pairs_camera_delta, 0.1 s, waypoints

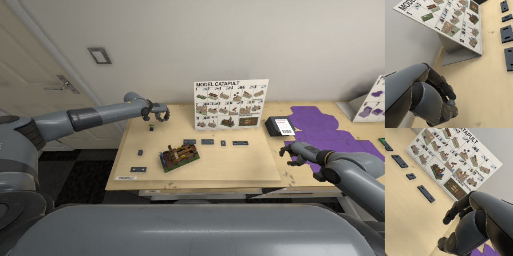R 423 135 574, 0 55 83, -26 -80 53, 13, tips 17 26 124, 25 67 125, 6 44 75, -13 40 67. L -171 -54 771, 0 56 83, -79 51 -34, 8, tips 17 -34 123, 25 -59 125, 6 -58 124, -14 -43 56. Base. Head 0 56. Camera 714, 0 -56 -83

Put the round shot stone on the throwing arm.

R: position x=-1 y=+0 z=-1 rotation rx=+0.2 ry=-0.2 rz=+0.3 grip=-1 thumb thumb_x=+0 thumb_y=+0 thumb_z=+0 index index_x=+0 index_y=+0 index_z=+0 middle middle_x=+0 middle_y=+0 middle_z=+1 ring ring_x=+0 ring_y=+0 ring_z=+0 | L: position x=+22 y=+18 z=-12 rotation rx=-0.6 ry=+3.5 rz=+4.4 grip=-8 thumb thumb_x=+2 thumb_y=-10 thumb_z=-3 index index_x=-1 index_y=+7 index_z=-2 middle middle_x=+0 middle_y=+3 middle_z=-1 ring ring_x=+0 ring_y=+1 ring_z=+0 | base forward=+0 left=+0 turn_left=+0.0 | head pan=+0.3 tilt=-0.4
